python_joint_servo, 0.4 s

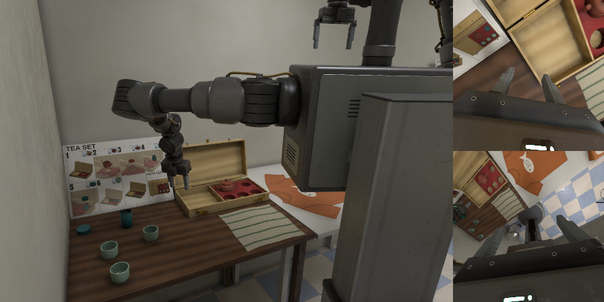R joints 167 -5 -147 82 -24 83 -171, 452 -65 673, 0 0 -100, 0 -100 0, 110. L joints 86 66 -115 93 -48 -4 93, 505 494 113, 22 -9 -97, -38 -92 0, 57. Torso joints 819. Base. Camera -597 385 619, 95 -7 -31, -7 -100 2
right.servo_j([2.911, -0.095, -2.560, 1.433, -0.427, 1.454, -2.980])
right.gripper.move(0.110)
left.servo_j([1.507, 1.152, -1.999, 1.628, -0.842, -0.072, 1.630])
left.gripper.move(0.057)
torso.move(0.819)
base.move(0.000, 0.000, 0.000)

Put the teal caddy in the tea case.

right.servo_j([2.911, -0.095, -2.559, 1.435, -0.425, 1.452, -2.977])
left.servo_j([1.504, 1.372, -2.039, 1.596, -0.761, 0.005, 1.443])
